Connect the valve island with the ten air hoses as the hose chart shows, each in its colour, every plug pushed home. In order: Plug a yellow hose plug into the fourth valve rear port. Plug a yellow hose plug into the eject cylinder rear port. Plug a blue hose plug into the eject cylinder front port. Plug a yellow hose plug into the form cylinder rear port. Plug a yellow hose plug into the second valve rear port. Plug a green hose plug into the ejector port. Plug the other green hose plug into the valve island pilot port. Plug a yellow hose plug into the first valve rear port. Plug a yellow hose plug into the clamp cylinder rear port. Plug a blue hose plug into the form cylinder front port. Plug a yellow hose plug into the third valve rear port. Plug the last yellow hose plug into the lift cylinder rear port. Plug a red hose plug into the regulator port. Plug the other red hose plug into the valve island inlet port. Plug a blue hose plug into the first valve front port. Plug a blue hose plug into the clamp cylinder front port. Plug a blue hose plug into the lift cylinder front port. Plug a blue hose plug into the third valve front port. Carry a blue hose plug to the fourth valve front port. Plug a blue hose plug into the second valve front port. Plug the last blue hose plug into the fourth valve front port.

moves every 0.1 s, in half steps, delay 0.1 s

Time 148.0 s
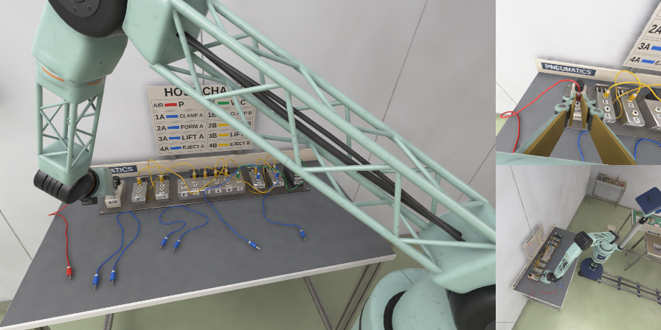C534 R383655436483565574597500523012e458501351

R500514500
R500518500502500500500
R500518500
hold
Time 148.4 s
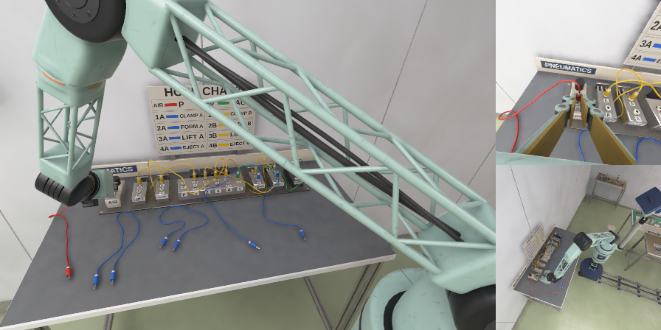C534 R383657436483565574597500523012e457503351

hold
hold
hold
R500510500
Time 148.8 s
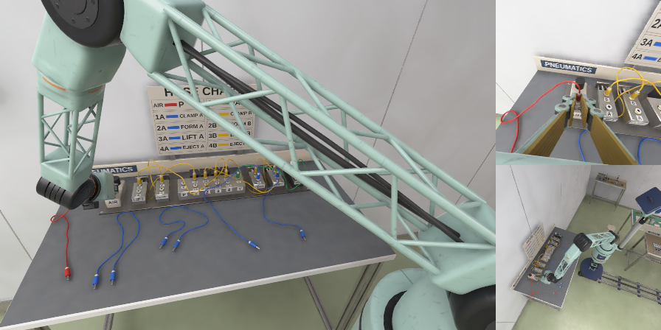C534 R383659436483565574597500523012e456504351

R500518500
R500524500
R500522500
hold
